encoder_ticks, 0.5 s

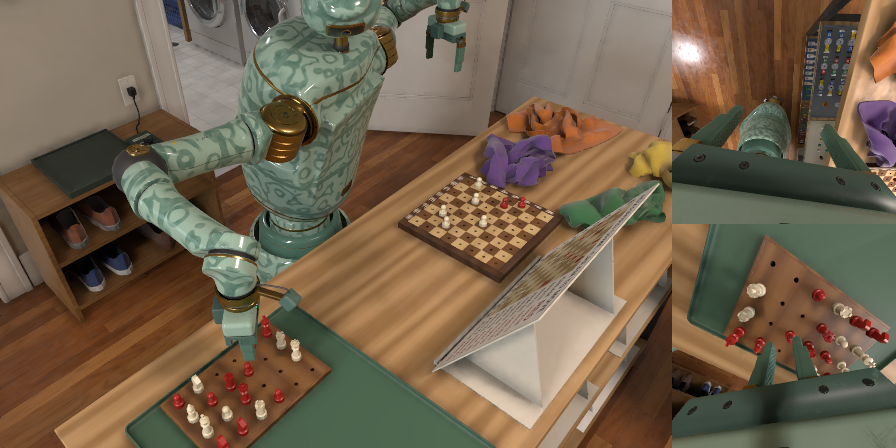R joints 86 116 -71 100 133 -105 -11, 307 -632 860, 0 1 -100, 50 -87 -1, 24. L joints 125 113 -69 140 -136 161 -157, 263 428 947, 1 0 -100, 89 -46 1, 110. Torso joints 153. Base. Camera 742 -1084 1630, -38 67 -64, 88 47 -3
3022,3363,1241,3185,3560,850,1922,24,3473,3336,1259,3644,501,3877,264,110,153,0,0,2048

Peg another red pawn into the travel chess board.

3024,3361,1235,3157,3554,851,1894,24,3472,3335,1259,3644,501,3877,264,110,153,0,0,2048
